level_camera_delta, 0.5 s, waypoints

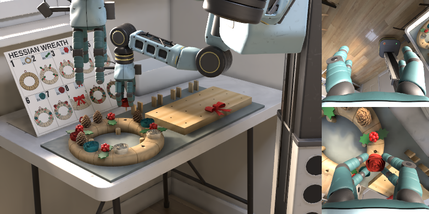R -123 639 1647, 0 100 1, 7 -1 100, 26, tips 19 -21 130, 19 21 130, -19 20 130, -19 -21 130. L -136 311 985, 0 100 0, -5 0 100, 112, tips 19 66 131, 19 -66 131, -19 -66 131, -19 66 131. Base. Camera 754, 0 37 93, 100 1 0

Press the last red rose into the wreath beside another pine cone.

R495533501499500500484t499522491i501464480m501465481r501536480 L500500501 B500500500
